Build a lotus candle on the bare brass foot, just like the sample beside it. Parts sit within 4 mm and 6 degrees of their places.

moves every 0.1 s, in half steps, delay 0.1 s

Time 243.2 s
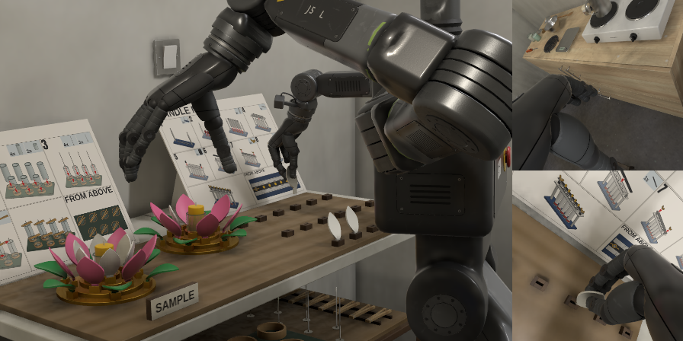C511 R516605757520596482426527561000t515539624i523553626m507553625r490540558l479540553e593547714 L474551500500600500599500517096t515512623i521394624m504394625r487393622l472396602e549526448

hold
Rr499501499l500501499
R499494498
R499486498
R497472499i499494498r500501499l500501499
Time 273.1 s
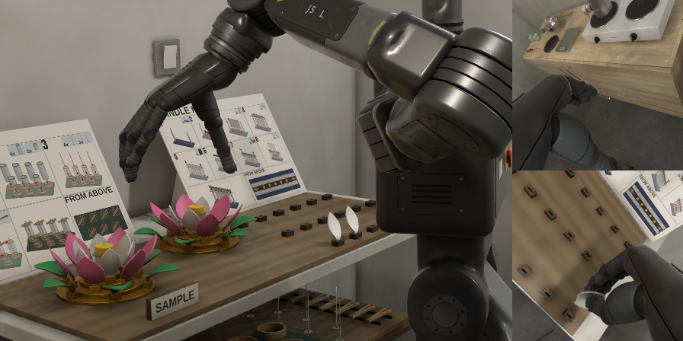C511 R577589736524597491411526536000t515539624i524552625m507552625r490542556l478542551e646543684 L474551500500600500599500517096t515512623i521394624m504394625r487393622l472396602e549526448

R403500443500426500500
R405500444501426502500
R407498443499426503500e442512550
R407498443498426501500
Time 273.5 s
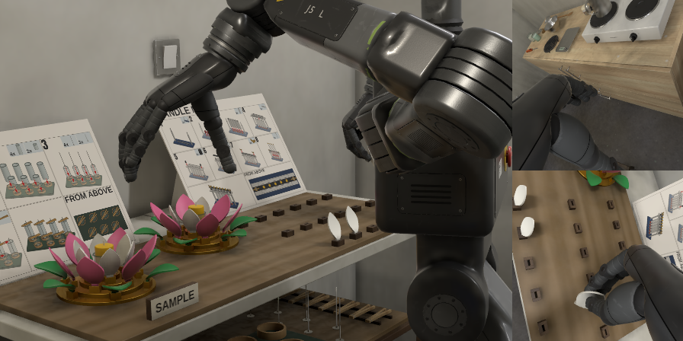C511 R558589725526597505404526487000t515539624i524552625m507552625r490542556l478542551e637543694 L474551500500600500599500517096t515512623i521394624m504394625r487393622l472396602e549526448

R405498444498426501500
R406500445498426501500
R406500445499428503500
R406500445499426503500
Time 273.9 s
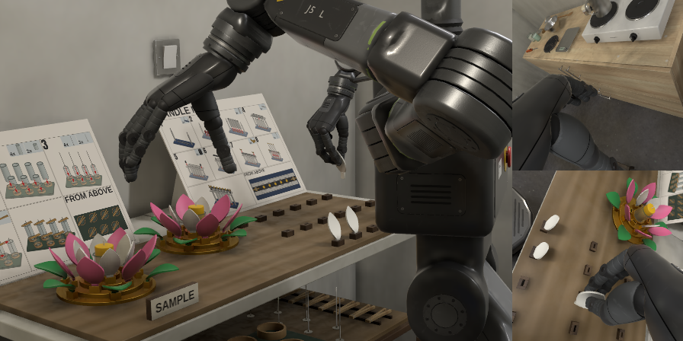C511 R539589714519597516424525439000t515539624i524552625m507552625r490542556l478542551e621545705 L474551500500600500599500517096t515512623i521394624m504394625r487393622l472396602e549526448

R408498444498426501500
R409498446498426501500
R408500444498426501500t502511496r500501500
R406500445501426502500e378498514
